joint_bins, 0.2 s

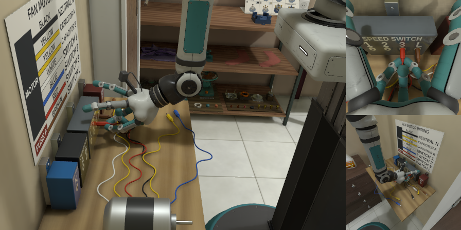R joints -14 60 119 13 -54 144, 627 94 43, 82 1 -57, -45 -60 -66, 82, tips 0 -119 127, 112 -36 129, 5 5 146, 12 -17 93, -9 -3 146. Torso joints 863. Base. Camera 492 847 556, -4 -85 -53, -100 1 7

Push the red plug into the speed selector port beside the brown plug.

128 128 128 128 128 128 136 128 128 128 128 128 128 131 142 134 128 128 128 114 129 133 128 128 128 128
